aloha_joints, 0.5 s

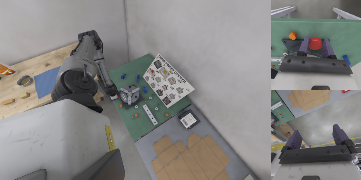R joints 13 123 6 122 128 -89 30, 319 -408 644, 0 0 -100, 0 -100 0, 94. L joints 39 76 -123 124 9 -45 -89, 101 386 70, 0 0 -100, -1 100 0, 40. Torso joints 597. Base. Head 70 66. Camera 180 56 863, 14 38 -91, 94 -34 0
[0.676, 1.334, -2.143, 2.157, 0.164, -0.777, -1.548, 0.42, 0.231, 2.139, 0.108, 2.130, 2.229, -1.560, 0.520, 1.00, 0.597, 0.000, 0.000, 0.000, 1.222, 1.151]

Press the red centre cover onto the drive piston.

[0.673, 1.333, -2.139, 2.153, 0.166, -0.775, -1.549, 0.30, 0.231, 2.139, 0.104, 2.132, 2.227, -1.556, 0.519, 1.00, 0.602, 0.000, 0.000, 0.000, 1.221, 1.151]
